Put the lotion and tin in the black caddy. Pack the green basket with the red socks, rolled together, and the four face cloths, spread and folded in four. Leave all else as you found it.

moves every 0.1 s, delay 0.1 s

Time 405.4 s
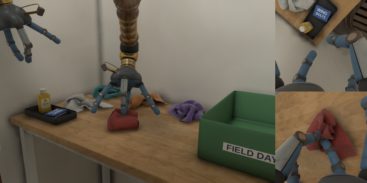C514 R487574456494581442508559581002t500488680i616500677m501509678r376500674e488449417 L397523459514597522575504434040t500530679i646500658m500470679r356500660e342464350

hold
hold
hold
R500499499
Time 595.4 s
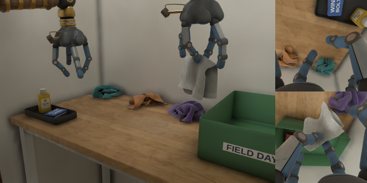C514 R551521436508599513589487543005t500490679i592500681m498514681r413500680e486475344 L434541486504600507409507460037t500528679i644500660m500472679r356500659e358473406

R525496496500492498500i498500500
R523498496500492498500i498500500r502500500
R513499497i498500500
R504498499i498500500
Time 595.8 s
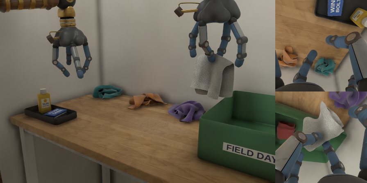C514 R561520435509599514583485554005t500490679i590500681m498514681r415500680e489474347 L434541486504600507409507460037t500528679i644500660m500472679r356500659e358473406

Ri498500500
Rr501500500
Ri498500500
hold
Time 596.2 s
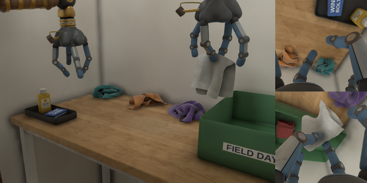C514 R561520435509599514583485553005t500490679i589500681m498514681r415500680e490474347 L434541486504600507409507460037t500528679i644500660m500472679r356500659e358473406

hold
Ri499500500
hold
Ri499500500
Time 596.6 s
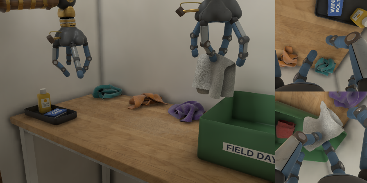C514 R561520435509599514583485553005t500490679i587500680m498514681r416500680e490474347 L434541486504600507409507460037t500528679i644500660m500472679r356500659e358473406

hold
Ri499500500
R499500500501499500500
R507500499501497500500i499500500
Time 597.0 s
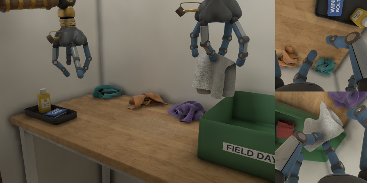C514 R561520435509599514583484553005t500490679i587500680m498514681r416500680e490474347 L434541486504600507409507460037t500528679i644500660m500472679r356500659e358473406

R518499497500495499500
R524499497500493499500
R525501498500493499500i499500500
R525501499500494498500
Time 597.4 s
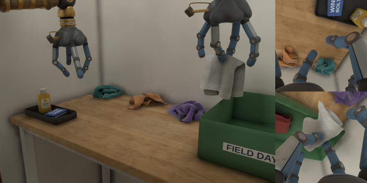C514 R570520435509598516578483560005t500490679i586500680m498514681r416500680e493474349 L434541486504600507409507460037t500528679i644500660m500472679r356500659e358473406

R525501498500494498500
R525502499500494498500
R524502499500495498500i499500500
R524502499500495498500
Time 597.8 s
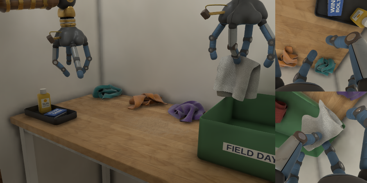C514 R581522435510598516572482567005t500490679i586500680m498514681r416500680e499473353 L434541486504600507409507460037t500528679i644500660m500472679r356500659e358473406

R524503499500495498500
R525503500500495498500
R524503499500494498500
R524502500500494498500
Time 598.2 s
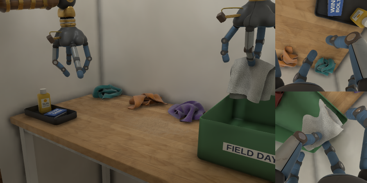C514 R593524435510598517565481573005t500490679i585500680m498514681r416500680e505471357 L434541486504600507409507460037t500528679i644500660m500472679r356500659e358473406

R522504500500495498500e517494505
R520506500500496498500
R518508500501497498500
R515510502501497498500
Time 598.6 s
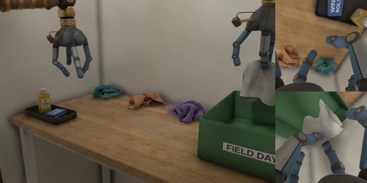C514 R603526436511598517559479578005t500490679i585500680m498514681r416500680e512468360 L434541485504600507409507460037t500528679i644500660m500472679r356500659e358473406

R513513502500497498500
R511516503
R508518503501499499500
R505520503
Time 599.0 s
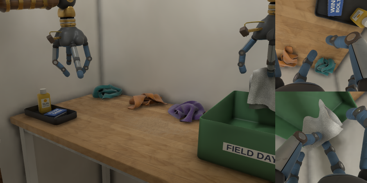C514 R609534437512598518556479580005t500490679i585500680m498514681r416500680e516467362 L434541485504600507409507460037t500528679i644500660m500472679r356500659e358473406

R503522504502500498500
R502521504
R501519504
R501515503501500499500
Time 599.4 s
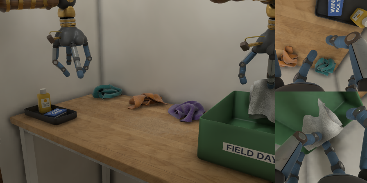C514 R611544439513597520555476580005t500490679i585500680m498514681r416500680e518466363 L434541485504600507409507460037t500528679i644500660m500472679r356500659e358473406

R500511502
R500505501
R499501500
R499499499
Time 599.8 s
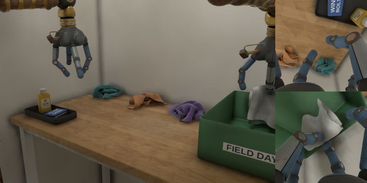C514 R612548440514597520555476580005t500490679i585500680m498514681r416500680e519465364 L434541486504600507409507460037t500528679i644500660m500472679r356500659e358473406

hold
hold
hold
hold
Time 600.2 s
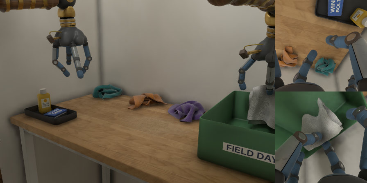C514 R612548440514597520555476580005t500490679i585500680m498514681r416500680e519465364 L434541485504600507409507460037t500528679i644500660m500472679r356500659e358473406

hold
hold
R500500501
R501502503
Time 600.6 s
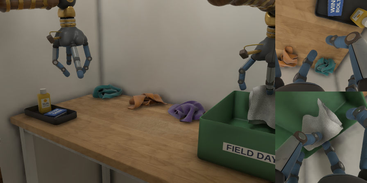C514 R612548440514597520555476580005t500490679i585500680m498514681r416500680e519465364 L434541485504600507409507460037t500528679i644500660m500472679r356500659e358473406

R503504505501500499500
R504506505
R502507504501500499500
R501507503502500499500
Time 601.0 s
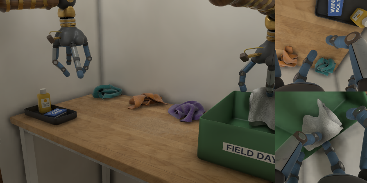C514 R614551443515597521555474579005t500490679i585500680m498514681r416500680e521464366 L434541486504600507409507460037t500528679i644500660m500472679r356500659e358473406

R499508499503500498500
R496508494503500498500
R493508491503500497500
R492507489504500497500
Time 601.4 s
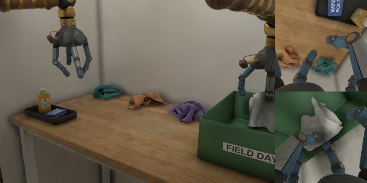C514 R613555442517595525554470578005t500490679i585500680m499514681r416500680e519465365 L434541486504600507409507460037t500528679i644500660m500472679r356500659e358473406

R491506489505500497500
R491505489505500497500
R491505488504500497500
R492505488504500496500
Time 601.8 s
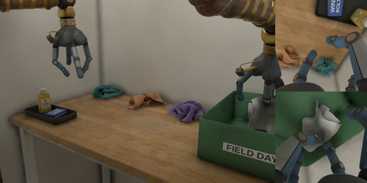C514 R610558437521593531553463576004t500490679i585500680m499514681r416500680e512469358 L434541485504600507409507460037t500528679i644500660m500472679r356500659e358473406

R492506488505500496500
R491505488505500497500
R491506488505500497500
R492507489505500497500
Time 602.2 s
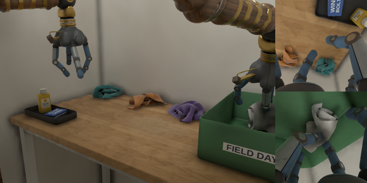C514 R606561432525589537551455573004t500490679i585500680m499514681r416500680e504472352 L434541485504600507409507460037t500528679i644500660m500472679r356500659e358473406

R493508491505500497500
R494510492504500496500
R494511491504500497500
R493511491505500497500
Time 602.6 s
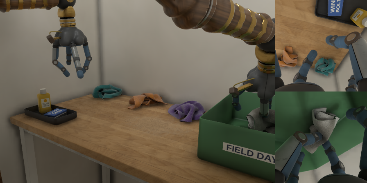C514 R604565429529585543549448570004t500490679i585500680m499514681r416500680e498473348 L434541485504600507409507460037t500528679i644500660m500472679r356500659e358473406

R494510492505500497500
R494511492504500497500
R495512493504500497500
R495513494504500497500
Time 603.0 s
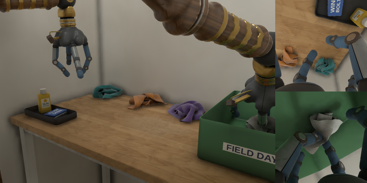C514 R602570426533581549546441567004t500490679i585500680m499514681r416500680e494474345 L434541485504600507409507460037t500528679i644500660m500472679r356500659e358473406

R496512495504500497500
R497510496503500498500
R497507497502500498500
R498504497
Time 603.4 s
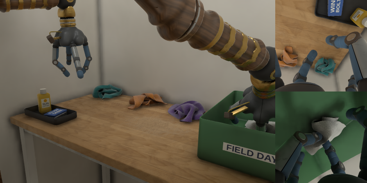C514 R601575424536577553544436563004t500491678i585500680m499514681r416500680e493474343 L434541485504600507409507460037t500528679i644500660m500472679r356500659e358473406

R498503498501500499500
R499500499501500500500
hold
hold
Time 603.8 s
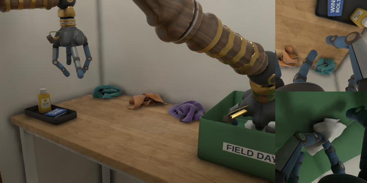C514 R600577423537576553543435563004t500490678i585500680m499514681r416500680e493474343 L434541485504600507409507460037t500528679i644500660m500472679r356500659e358473406

R498499499499500500500
R497498497498500501500
R496497495497500502500
R496496494497500503500
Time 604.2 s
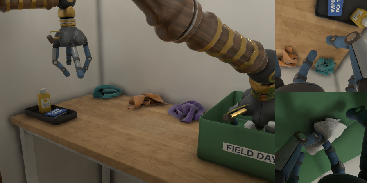C514 R599576423536578552544437564004t500490678i585500680m499514681r416500680e492474343 L434541486504600507409507460037t500528679i644500660m500472679r356500659e358473406

R494496493496500503500
R494497492495500503500
R494497492495500503500
R494496492495500504500
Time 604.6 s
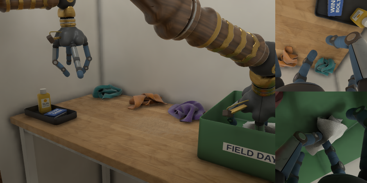C514 R597575419532582547547443568004t500490679i585500680m499514681r416500680e491474342 L434541485504600507409507460037t500528679i644500660m500472679r356500659e358473406

R494497492495500504500
R494498491495500503500
R494499491495500503500
R494499492495500503500
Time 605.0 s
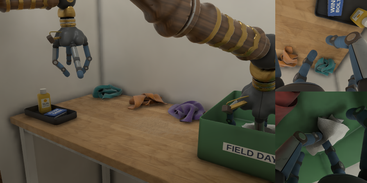C514 R594574415528587540550451572004t500490679i585500680m499514681r416500680e490474341 L434541486504600507409507460037t500528679i644500660m500472679r356500659e358473406

R494500492495499503500
R494500492495500504500
R495500492495500504500
R495500492495500503500
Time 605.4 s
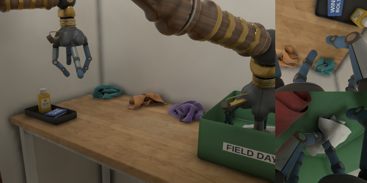C514 R592575412523591533552460575004t500490679i585500680m499514681r416500680e490474341 L434541485504600507409507460037t500528679i644500660m500472679r356500659e358473406

R494500492496500503500
R494500493496500503500
R496500494497500502500
R497500496498500502500
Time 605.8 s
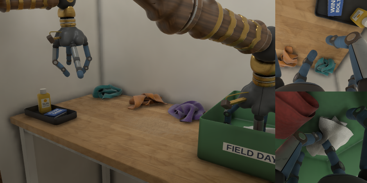C514 R590575408519594528554467578004t500490679i585500680m499514681r416500680e490474342 L434541485504600507409507460037t500528679i644500660m500472679r356500659e358473406

hold
R499500499499500500500
hold
R499499500
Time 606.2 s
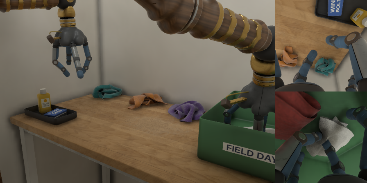C514 R589576408518595526554469578004t500490679i585500680m499514681r416500680e490474342 L434541486504600507409507460037t500528679i644500660m500472679r356500659e358473406

hold
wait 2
R500497500501500500500
R502493502501500499500
R503490504502500499500
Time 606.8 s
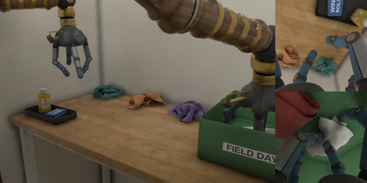C514 R590575408518595527554468578004t500490679i585500680m499514681r416500680e490474342 L434541486504600507409507460037t500528679i644500660m500472679r356500659e358473406

R504488506503500498500
R504486507503500498500
R504484508503500498500
R506484508504500497500
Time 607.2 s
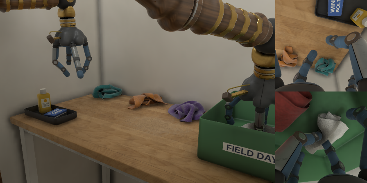C514 R592569411520593530553464576004t500490679i585500680m499514681r416500680e490474342 L434541485504600507409507460037t500528679i644500660m500472679r356500659e358473406

R506485508504500497500
R506485508504500497500
R506486509506500496500
R506486510507500495500
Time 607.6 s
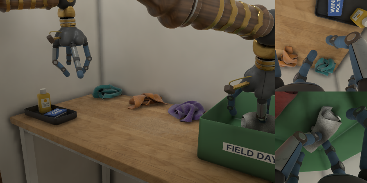C514 R595563416525590536551457574004t500490679i585500680m499514681r416500680e489475341 L434541486504600507409507460037t500528679i644500660m500472679r356500659e358473406

R506487509507500495500
R506487509507500495500
R507487509507500495500
R507487510507500495500
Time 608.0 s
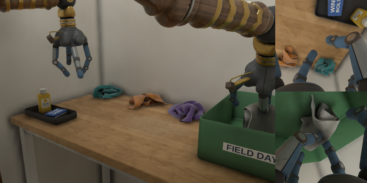C514 R598557420531584545548446569004t500490679i585500680m499514681r416500680e487475340 L434541485504600507409507460037t500528679i644500660m500472679r356500659e358473406

R506487510508500495500
R506489509508500495500
R506491508507500495500
R505493507507500495500
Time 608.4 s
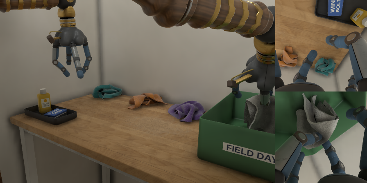C514 R601552425536577553544436563004t500490679i585500680m499514681r416500680e486475339 L434541486504600507409507460037t500528679i644500660m500472679r356500659e358473406

R504496506508499495500
R503498506508499494500
R503499505507500494500
R503500505507500495500
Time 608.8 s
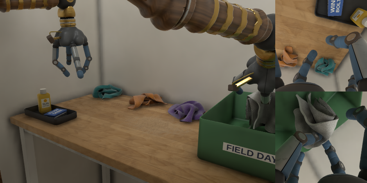C514 R604550429542566562537425555004t500491678i585500680m500514681r416500680e485475339 L434541485504600507409507460037t500528679i644500660m500472679r356500659e358473406

R503500504508500495500
R502500504507500495500
R502500504506501496500
R502500503505501497500
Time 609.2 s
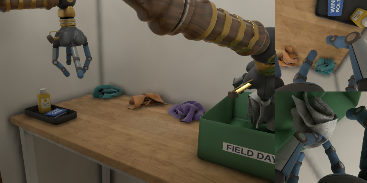C514 R606550432546557568532418547004t500491678i585500680m500514681r416500680e485475339 L434541485504600507409507460037t500528679i644500660m500472679r356500659e358473406

R501500501503500498500
R500499500
R500498500501500499500
hold
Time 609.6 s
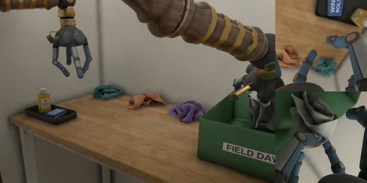C514 R606550432548553570530415543004t500491678i585500680m500514681r416500680e486475339 L434541486504600507409507460037t500528679i644500660m500472679r356500659e358473406

hold
hold
hold
hold
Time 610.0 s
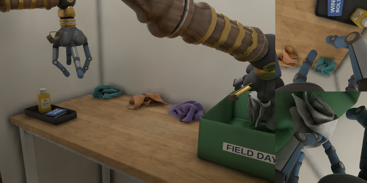C514 R606550433548552570530415543004t500491678i585500680m500514681r416500680e486475339 L434541485504600507409507460037t500528679i644500660m500472679r356500659e358473406

hold
R499499499
hold
hold
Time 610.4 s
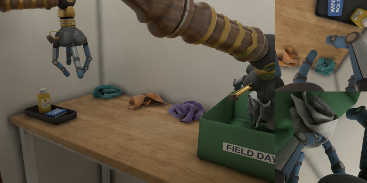C514 R606550432548552570530415543004t500491678i585500680m500514681r416500680e486475339 L434541485504600507409507460037t500528679i644500660m500472679r356500659e358473406

hold
hold
hold
hold
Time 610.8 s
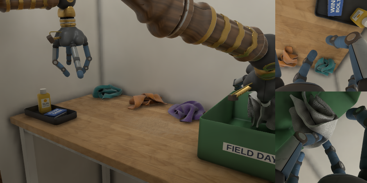C514 R606550432548552570530415543004t500491678i585500680m500514681r416500680e486475339 L434541486504600507409507460037t500528679i644500660m500472679r356500659e358473406

hold
R498498498499500501500
R496497496497500502500
R495497494496500502500
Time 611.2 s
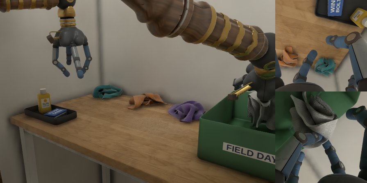C514 R606550432548554569531416544004t500491678i585500680m500514681r416500680e486475339 L434541486504600507409507460037t500528679i644500660m500472679r356500659e358473406

R494496492495500503500
R494495491494499504500
R493495490493500505500
R493495490493500505500
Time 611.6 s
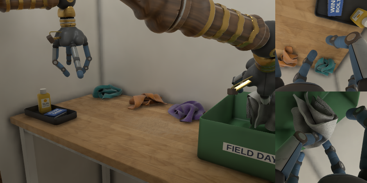C514 R603549428544562565535422551004t500490679i585500680m500514681r416500680e484475337 L434541485504600507409507460037t500528679i644500660m500472679r356500659e358473406

R493495491493500505500
R493495490493500505500
R493495490493500505500
R493496489493500505500
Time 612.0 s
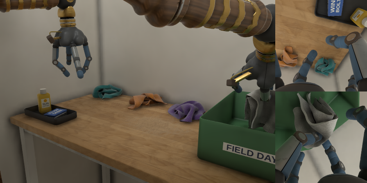C514 R601547424540571558540429558004t500490679i585500680m500514681r416500680e482475337 L434541486504600507409507460037t500528679i644500660m500472679r356500659e358473406

R492496489493500505500
R491496488494500505500
R491496487494500504500
R490497486493500504500
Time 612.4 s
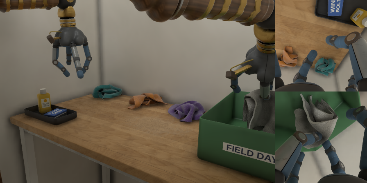C514 R597546419534579551545439565004t500490679i585500680m500514681r416500680e481475336 L434541486504600507409507460037t500528679i644500660m500472679r356500659e358473406

R490497486493500505500
R490497485494500505500
R490497485494499504500
R490498486494499504500
